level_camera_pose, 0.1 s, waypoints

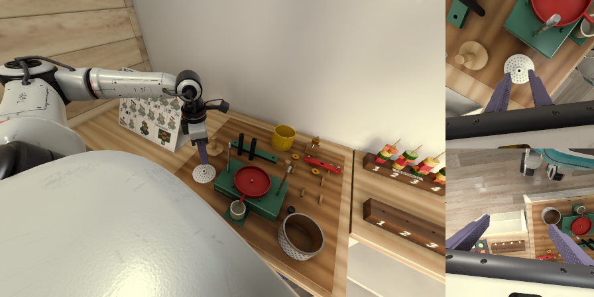R 312 97 -45, 0 100 0, -69 0 72, 128. L -67 432 393, 6 100 0, 19 -1 -98, 37. Base. Head 46 45. Camera 549, 0 71 71, 100 0 0
R578524239500600500431500572128 L483608348506600500519499402037 B500500500 E500500

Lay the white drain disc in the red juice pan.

L482618348502600501527500404037 E499495
